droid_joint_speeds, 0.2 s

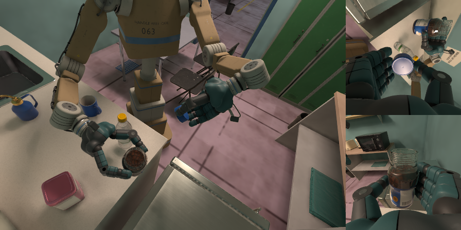R joints 25 39 79 93 -49 42, 721 -308 1159, 74 62 -26, 62 -78 -12, 70, tips 0 -50 180, 43 46 183, 14 46 183, -14 46 183, -43 46 183. L joints 68 6 53 62 -105 134, 633 -72 1231, -17 -70 -69, 22 -71 67, 57, tips 0 42 179, 43 -41 183, 14 -41 183, -14 -41 184, -43 -41 183. Torso joints 662. Camera 933 -344 1690, -51 37 -78, 40 90 16

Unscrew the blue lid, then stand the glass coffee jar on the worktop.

[-0.37, 0.17, -0.38, 1.23, -0.08, -1.15, 0.65, 0.000, 0.000, 0.000, 0.000, 0.000, 0.000, 0.000, 0.000, 0.000, 0.000, 0.000, 0.000, 0.000, 0.000, 0.000, -0.51, 0.01, 0.07, 0.74, 0.07, -0.66, 0.73, 0.000, 0.000, 0.000, 0.000, 0.000, 0.000, 0.000, 0.000, 0.000, 0.000, 0.000, 0.000, 0.000, 0.000, 0.000, 0.000]
